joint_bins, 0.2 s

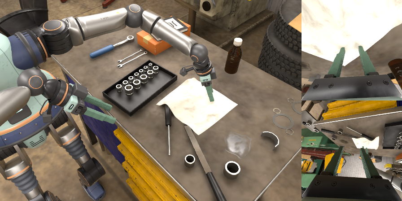R joints 95 0 -82 102 -115 64 -142, 382 206 1080, 36 62 -70, -92 38 -13, 50. L joints 86 81 -106 66 87 -56 34, 419 666 865, 22 23 -95, -71 71 0, 40. Torso joints 349. Camera 843 4 1651, -53 42 -73, 65 76 -4

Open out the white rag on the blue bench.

128 128 128 128 128 128 128 159 125 115 125 95 151 132 99 128 128
